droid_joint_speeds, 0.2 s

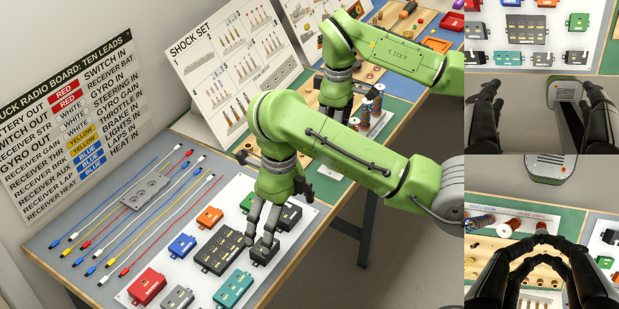R joints -22 17 29 65 124 143 46, 539 -11 111, 0 0 -100, -17 99 0, 1, tips 18 -8 147, 18 9 147, -18 6 146, -18 -3 146. L joints 16 -16 71 59 118 151 -169, 472 311 151, 0 0 -100, 0 -100 0, 126, tips 18 74 147, 18 -74 147, -18 -74 147, -18 74 147. Torso joints 812. Base. Camera 117 815 910, 49 -54 -69, -79 -61 -8

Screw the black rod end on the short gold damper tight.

[0.06, 0.08, -0.28, 0.28, -0.16, 0.19, 1.95, 1.00, 0.000, 0.000, 0.000, 0.000, 0.000, 0.000, 0.000, 0.000, 0.000, 0.000, 0.000, 0.000, 0.00, 0.00, 0.00, 0.00, 0.00, 0.00, 0.00, 0.00, 0.000, 0.000, 0.000, 0.000, 0.000, 0.000, 0.000, 0.000, 0.000, 0.000, 0.000, 0.000, 0.000, 0.000, 0.000, 0.00]
